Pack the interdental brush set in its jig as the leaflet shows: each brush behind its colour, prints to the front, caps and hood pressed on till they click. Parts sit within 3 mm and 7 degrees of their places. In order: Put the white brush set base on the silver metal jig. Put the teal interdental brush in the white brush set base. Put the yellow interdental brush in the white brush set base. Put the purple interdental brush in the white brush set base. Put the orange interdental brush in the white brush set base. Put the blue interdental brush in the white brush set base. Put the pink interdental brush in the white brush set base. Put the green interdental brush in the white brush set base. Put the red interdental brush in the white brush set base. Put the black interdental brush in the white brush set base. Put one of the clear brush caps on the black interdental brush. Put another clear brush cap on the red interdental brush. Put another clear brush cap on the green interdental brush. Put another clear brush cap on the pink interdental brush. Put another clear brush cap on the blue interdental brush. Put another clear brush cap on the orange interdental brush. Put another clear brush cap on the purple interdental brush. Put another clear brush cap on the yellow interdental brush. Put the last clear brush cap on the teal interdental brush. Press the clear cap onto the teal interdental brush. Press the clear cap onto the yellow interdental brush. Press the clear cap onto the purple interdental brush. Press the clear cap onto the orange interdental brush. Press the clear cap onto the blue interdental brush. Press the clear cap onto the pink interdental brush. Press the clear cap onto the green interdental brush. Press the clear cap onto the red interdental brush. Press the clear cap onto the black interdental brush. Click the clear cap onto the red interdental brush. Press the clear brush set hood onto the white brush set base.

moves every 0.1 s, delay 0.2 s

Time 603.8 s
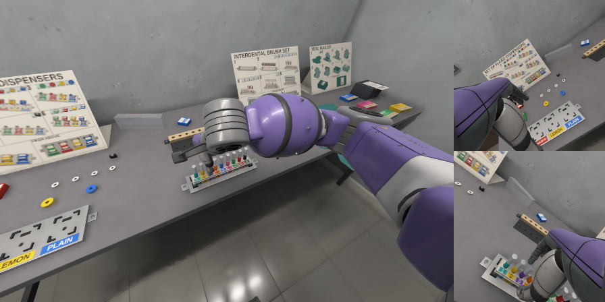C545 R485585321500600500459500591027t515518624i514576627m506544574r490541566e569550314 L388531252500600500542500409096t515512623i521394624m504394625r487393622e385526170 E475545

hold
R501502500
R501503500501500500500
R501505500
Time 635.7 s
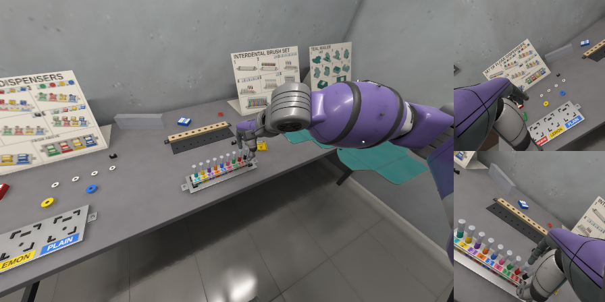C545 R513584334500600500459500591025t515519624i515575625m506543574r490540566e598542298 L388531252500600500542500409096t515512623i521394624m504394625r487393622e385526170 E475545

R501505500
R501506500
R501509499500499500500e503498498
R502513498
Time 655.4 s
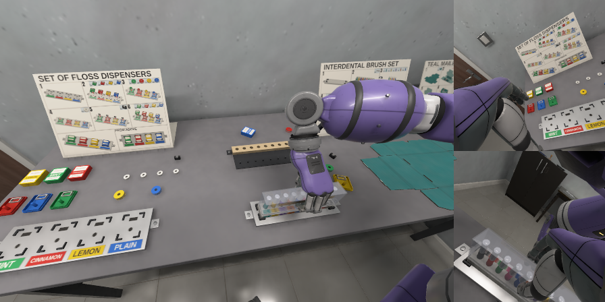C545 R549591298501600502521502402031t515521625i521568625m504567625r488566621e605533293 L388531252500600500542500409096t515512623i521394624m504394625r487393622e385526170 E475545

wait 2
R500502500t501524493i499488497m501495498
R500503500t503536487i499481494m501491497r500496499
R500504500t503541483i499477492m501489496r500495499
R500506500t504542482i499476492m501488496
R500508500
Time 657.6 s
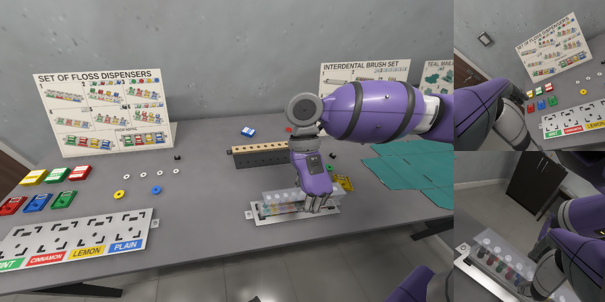C545 R549592298501600503521502402030t515522624i520568625m504567625r487566621e604533293 L388530252500600500542500409096t515512623i521394624m504394625r487393622e385526171 E475545

R500501500t500499500i500501500m500501500r500501500
R500499500t500499500i500502500m500502500r500502500
R500493500t500499500i500502500m500503500r500503499
R500485500t500499500i500503500m500503500r500503500
R500473500t500494499i500507500m500508500r500509500e502491499
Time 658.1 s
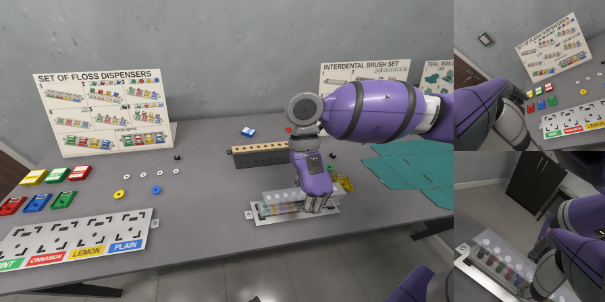C545 R549591298501600503521503402035t516519625i521570626m503569625r487567622e605533292 L388530252500600500542500409096t515512623i521394624m504394625r487393622e385526170 E475545

R503465500t500490500i500512500m500513501r500513500
R512462502t500487500i500516500m500517501r501514500
R522467503t500489500m501513500r500514500
R522478503t500494500r500509500e511494485 Le500501500
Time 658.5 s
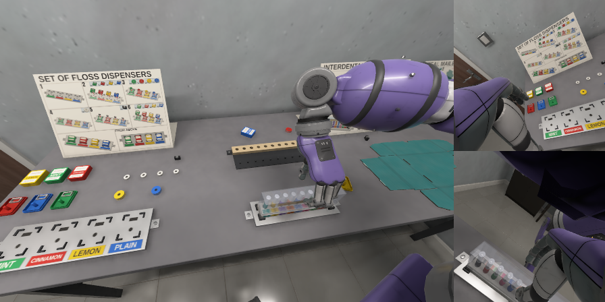C545 R550579298501600503521503402053t515512624i521580626m503580626r487578622e605530291 L388531252500600500542500409096t515512623i521394624m504394625r487393622e385526170 E475545

R516490503e507493489 Le500502500
R510497502e504494493 Le500502501
R505499501e501498497
Re500499499 Le501499500
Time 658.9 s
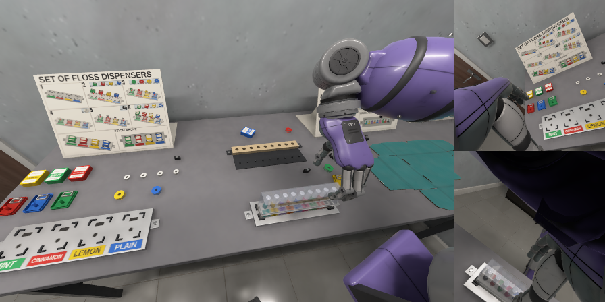C545 R558571300500600503521503402070t515504624i521589626m504590625r487589622e609528286 L388531252500600500542500409096t515512623i521394624m504394625r487393622e385526171 E475545

hold
hold
hold
R500500500
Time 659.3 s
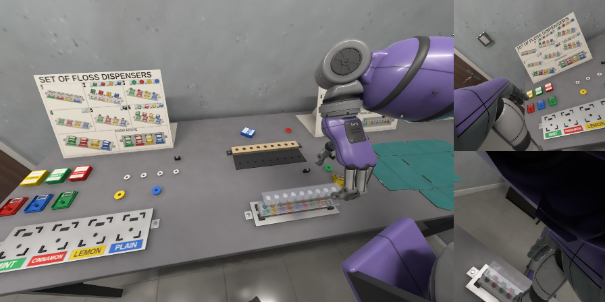C545 R558571300501600503521503402070t515504624i521589626m504590625r487589622e610528285 L388531253500600500542500409096t515512623i521394624m504394625r487393622e385526171 E475545

hold
hold
hold
hold
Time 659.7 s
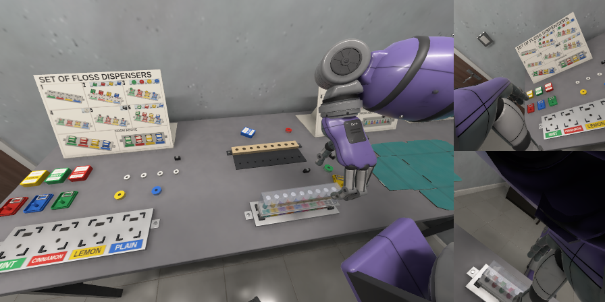C545 R558571300501600503521503402070t515504624i521589626m504590625r487589622e610528285 L388531253500600500542500409096t515512623i521394624m504394625r487393622e385526171 E475545

hold
hold
hold
hold
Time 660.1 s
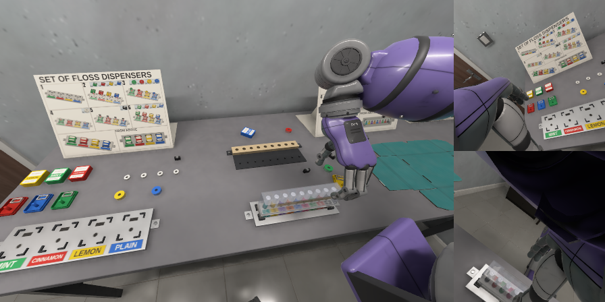C545 R558571300501600503521503402070t515504624i521589626m504590625r487589622e610528285 L388531253500600500542500409096t515512623i521394624m504394625r487393622e385526171 E475545

done
